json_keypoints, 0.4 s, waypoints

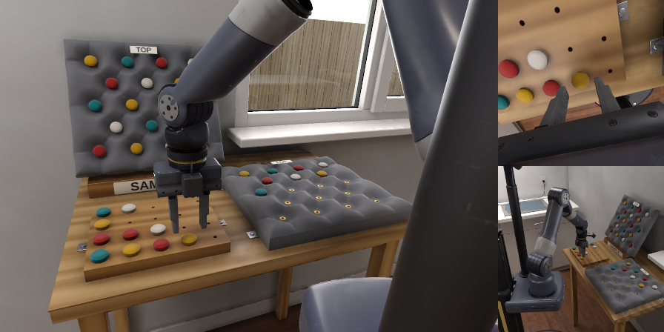R 299 367 42, 1 0 -100, 36 -93 0, 41. Base. Camera -195 273 359, 93 -2 -37, -1 -100 5
{"arm": {"points": [298.2, 366.8, 162.0, 287.7, 395.6, 42.0, 310.0, 338.6, 42.0]}, "base": [0.0, 0.0, 0.000]}

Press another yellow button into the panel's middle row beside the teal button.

{"arm": {"points": [297.7, 367.8, 161.1, 286.7, 396.8, 41.2, 309.0, 339.8, 41.0]}, "base": [0.1, -0.1, 0.000]}
